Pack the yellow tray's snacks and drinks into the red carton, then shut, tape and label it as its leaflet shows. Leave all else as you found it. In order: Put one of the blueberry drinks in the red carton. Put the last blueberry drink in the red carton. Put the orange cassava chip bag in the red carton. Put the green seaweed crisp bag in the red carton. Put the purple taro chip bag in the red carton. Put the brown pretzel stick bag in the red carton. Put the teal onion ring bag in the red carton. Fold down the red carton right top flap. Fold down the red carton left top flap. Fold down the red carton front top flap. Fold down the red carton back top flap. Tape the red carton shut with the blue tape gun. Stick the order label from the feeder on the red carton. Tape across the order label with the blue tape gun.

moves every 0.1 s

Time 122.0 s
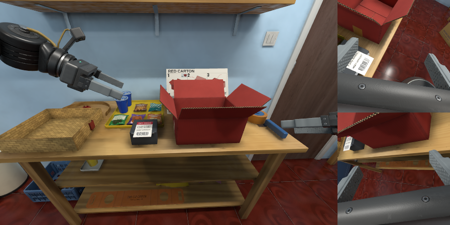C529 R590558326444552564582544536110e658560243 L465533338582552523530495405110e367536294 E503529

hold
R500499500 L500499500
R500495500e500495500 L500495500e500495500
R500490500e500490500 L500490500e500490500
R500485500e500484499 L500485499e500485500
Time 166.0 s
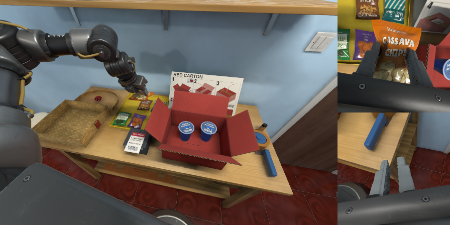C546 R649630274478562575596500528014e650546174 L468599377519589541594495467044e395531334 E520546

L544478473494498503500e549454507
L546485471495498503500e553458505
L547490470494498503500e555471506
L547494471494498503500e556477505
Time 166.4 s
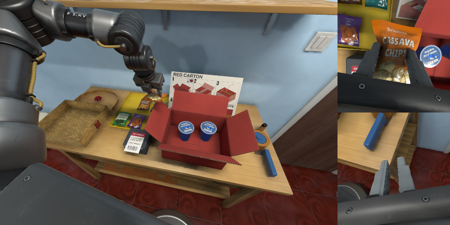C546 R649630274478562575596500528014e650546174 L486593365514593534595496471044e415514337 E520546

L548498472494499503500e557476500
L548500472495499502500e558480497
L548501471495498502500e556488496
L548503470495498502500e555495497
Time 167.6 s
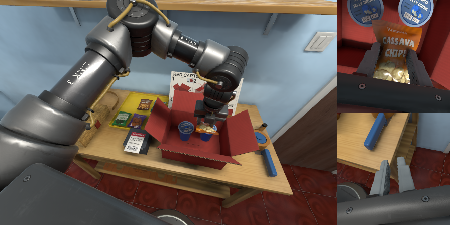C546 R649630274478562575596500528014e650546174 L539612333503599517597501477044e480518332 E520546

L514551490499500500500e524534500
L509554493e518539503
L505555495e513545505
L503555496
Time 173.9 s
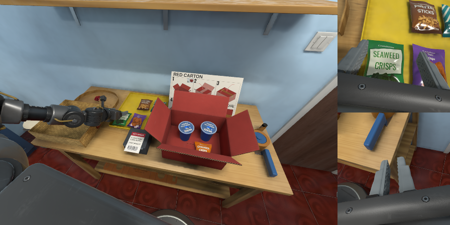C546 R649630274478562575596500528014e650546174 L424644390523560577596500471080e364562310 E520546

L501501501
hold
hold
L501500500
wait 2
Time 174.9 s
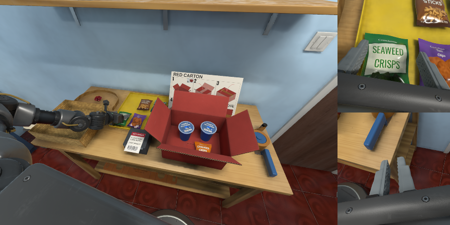C546 R649630274478562575596500528014e650546174 L424654391523560576596500471080e368568314 E520546

L500517503500500500500
L500506500
hold
L500500499500500500465
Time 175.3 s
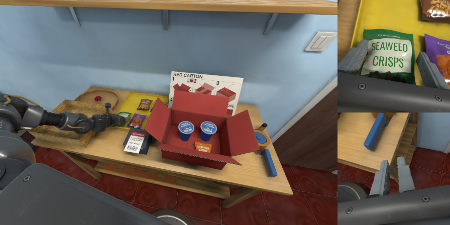C546 R649630274478562575596500528014e650546174 L424659392523560577596500471080e370570316 E520546

hold
hold
hold
hold
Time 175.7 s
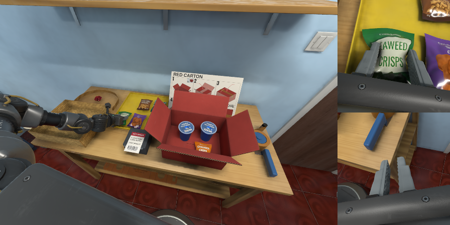C546 R649630274478562575596500528014e650546174 L424659392523560577596500471046e370570315 E520546

L500500500500500500497
hold
hold
L500497500
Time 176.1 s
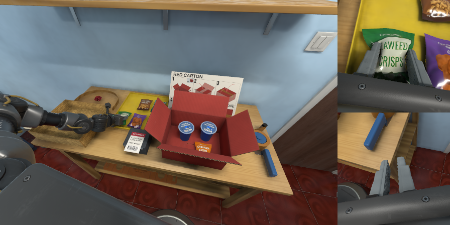C546 R649630274478562575596500528014e650546174 L424659392523560577596500471043e370570315 E520546

L500483500
L500468500
L500458501500500500503
L500459500
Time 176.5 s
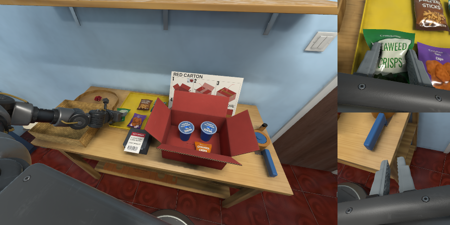C546 R649630274478562575596500528014e650546174 L424648392523560577596500471043e366565312 E520546

L500473500
L500490500500500500497
hold
L500500501
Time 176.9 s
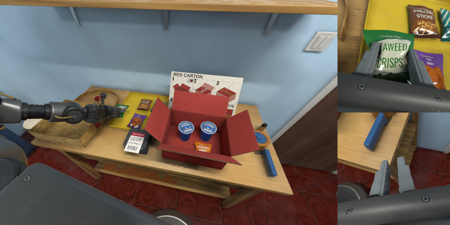C546 R649630274478562575596500528014e650546174 L424641392523560577596500471044e363562309 E520546

hold
hold
hold
hold
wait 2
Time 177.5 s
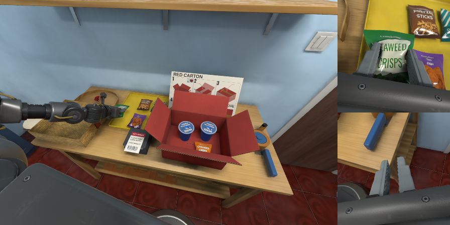C546 R649630274478562575596500528014e650546174 L424641392523560577596500471044e363562309 E520546

hold
L499499499
hold
hold
hold
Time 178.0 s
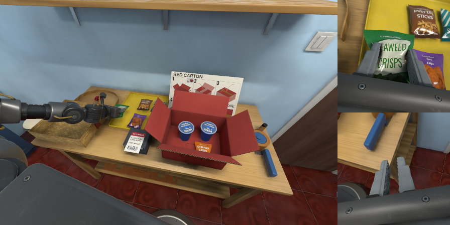C546 R649630274478562575596500528014e650546174 L424641392523560577596500471044e363562309 E520546

L513482495498500500500
L525463490496500501500
L532452486495500501500
L532452485495500502500e508478513
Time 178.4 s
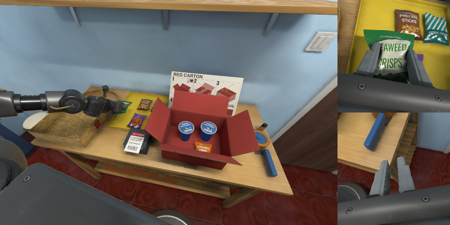C546 R649630274478562575596500528014e650546174 L433627388523564573596499471044e363558309 E520546

L532453486495500502500
L531454487495499502500
L533457485494499502500
L536458483493499502500
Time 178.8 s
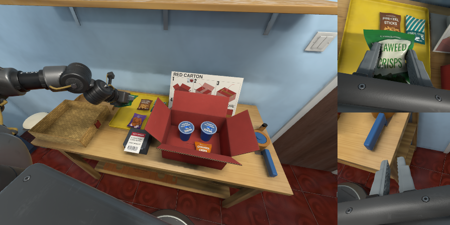C546 R649630274478562575596500528014e650546174 L447609381521569569596499471044e371548318 E520546

L539462480492499503500
L542466477490499503500e554451533
L544473475489499504500e559440526
L546477473488498504500e565436519
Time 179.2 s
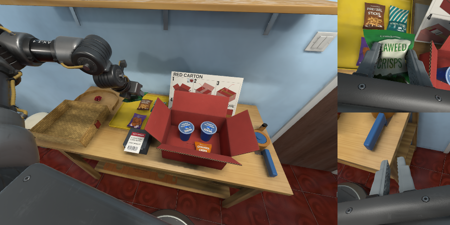C546 R649630274478562575596500528014e650546174 L464597372518579559596499472044e390529331 E520546

L547483471488498504500e567440511
L549488470487499504500e566448505
L549493469486499504500e564462503
L548497468486499504500e560477503
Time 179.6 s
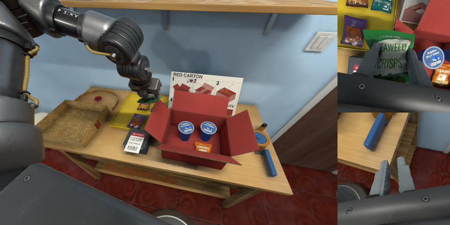C546 R649630274478562575596500528014e650546174 L483592360512589544597499474044e416509334 E520546

L549502467486499504500e558487504
L549506467486499504500e557494504
L548512468486499503500e555502504
L546519469487500503500e552509504
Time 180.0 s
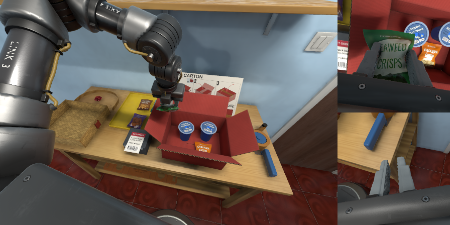C546 R649630274478562575596500528014e650546174 L503596346507596526597500476044e440505335 E520546

L541529472488500503500e549518506
L534537475490499502500e544526508
L525546481492499501500e535532509
L517553486495500501500
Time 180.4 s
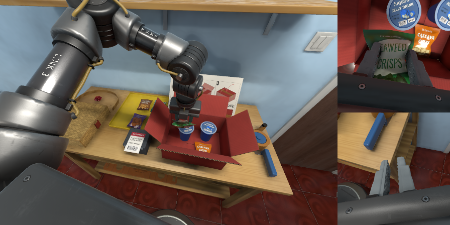C546 R649630274478562575596500528014e650546174 L516612337503599513597500477044e459515338 E520546

L508555492
L502556494499500500500
L499558496e508550512
L498558497e508550509
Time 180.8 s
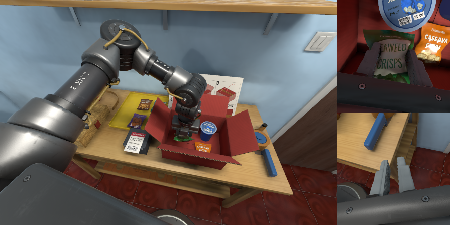C546 R649630274478562575596500528014e650546174 L518635335502599511597501477044e466533342 E520546

L499555498e506544506
L499550498e508539502
L499540498
L500528499501500499536
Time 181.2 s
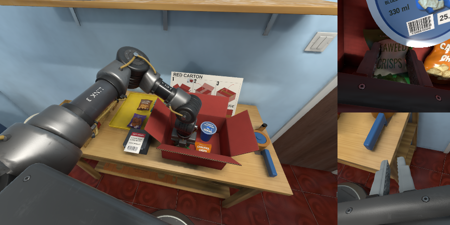C546 R649630274478562575596500528014e650546174 L517655334502599512597501477044e469550344 E520546

L500515500
hold
hold
hold
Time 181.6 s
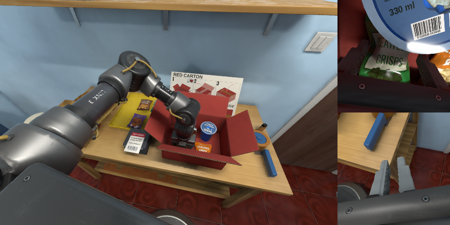C546 R649630274478562575596500528014e650546174 L517657334503599512597500477080e469553344 E520546

hold
hold
hold
hold
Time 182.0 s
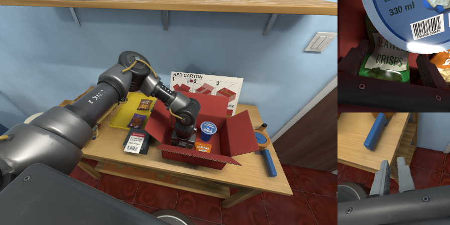C546 R649630274478562575596500528014e650546174 L517657334503599512597500477080e469553344 E520546

L500497500
L500481499
L499463499
L499450500
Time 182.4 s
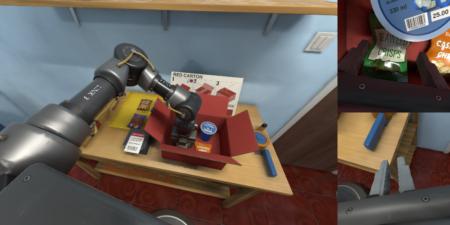C546 R649630274478562575596500528014e650546174 L517647333503599512597500477080e468547344 E520546

L500446501501500500500e494457496
L501444503e492454494
L500444504502500500500e491455492
L498443506502500500500e488457491
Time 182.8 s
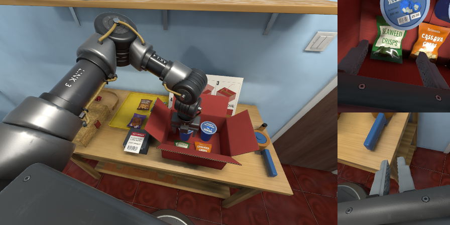C546 R649630274478562575596500528014e650546174 L517624335504599515597500477080e464529342 E520546

L495444508503499500500e484458490
L484449514504499499500e475463491
L474455520505500499503
L464466525506500499500
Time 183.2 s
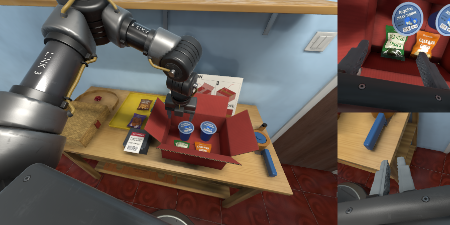C546 R649630274478562575596500528014e649546174 L510604341505598521597500477083e454514339 E520546

L457475529507499499504e454475492
L453484532507499499500e451480492
L453489531507499499500e448491495
L451495531507499499500e447502497
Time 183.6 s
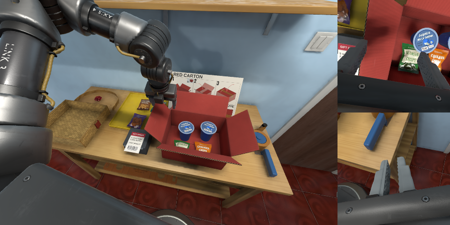C546 R649630274478562575596500528014e650546174 L491598354507595531598500479084e434507336 E520546

L450498531507499499500e447507496
L450503531507499499500e448512496
L451506531507499498503e448516494
L452512530507499498500
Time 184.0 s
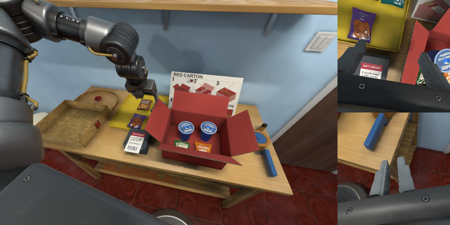C546 R649630274478562575596500528014e650546174 L471599366509591540598500480087e413511334 E520546

L453517529507499499500
L457526527506500499500
L463534524506500499500e463542497
L470544519505499499500e473545500
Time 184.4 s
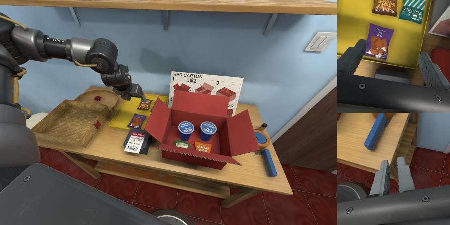C546 R649630274478562575596500528014e650546174 L455611377510588547598500480087e395525332 E520546

L479550513
L486554509503500499500
L491555506e492542503
L492557505502500500500e495544503
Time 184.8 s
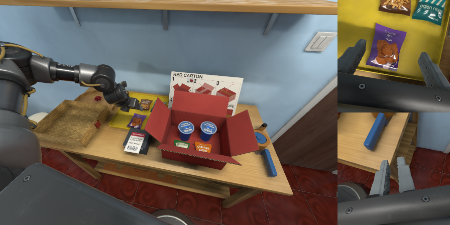C546 R649630274478562575596500528014e650546174 L449633381510586550598500480087e389542333 E520546

L493553505502499500500e498539501
L496535503e500524501
L500513501501500499500e499509501
L502501499e499501500
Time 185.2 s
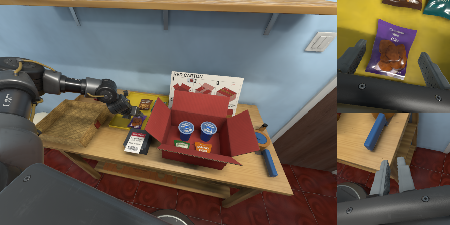C546 R649630274478562575596500528014e650546174 L447645382510585551598500481087e388552333 E520546

hold
hold
L500518504500502500500
L500534507500503500500
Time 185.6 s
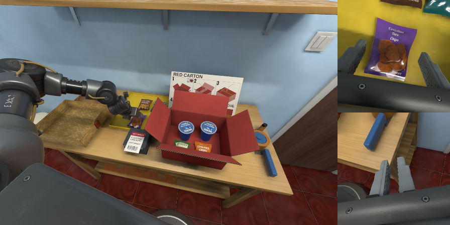C546 R649630274478562575596500528014e650546174 L447649383510585551598501479087e388553334 E520546

L500539507500503500500
L501531506
L501518503
L501506500
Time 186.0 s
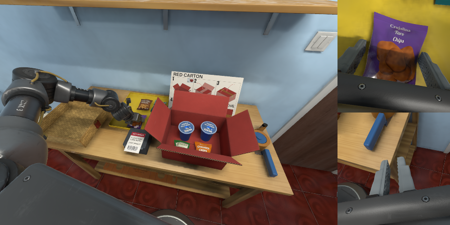C546 R649630274478562575596500528014e650546174 L447659384511585551597500478087e391561334 E520546

hold
L500500499500500500460
L500500500500500500460
L500500500500500500462
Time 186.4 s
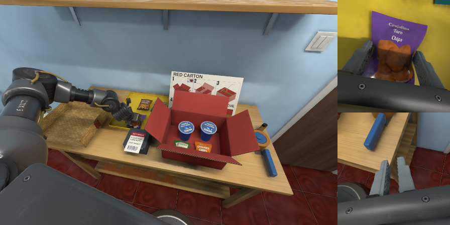C546 R649630274478562575596500528014e650546174 L447659384511585551597500478061e391561334 E520546

hold
L500500500
hold
L500498500
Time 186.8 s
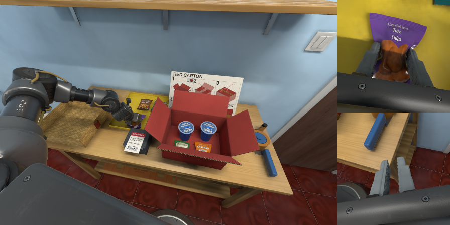C546 R649630274478562575596500528014e650546174 L447659384511585551597500478045e391561335 E520546

L500484500e496488500
L500467500e493479498
L500457501e493474497
L500459500
